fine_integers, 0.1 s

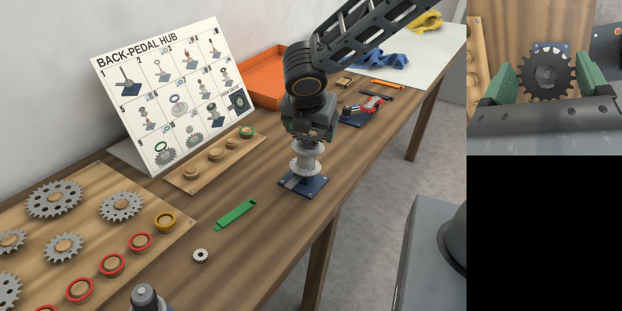R 410 -124 149, -1 -49 -87, -100 2 0, 78. Camera 256 519 548, 38 -71 -59, -89 -46 -2
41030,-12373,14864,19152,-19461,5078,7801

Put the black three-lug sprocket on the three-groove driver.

40889,-12458,14362,19145,-19440,5042,6446
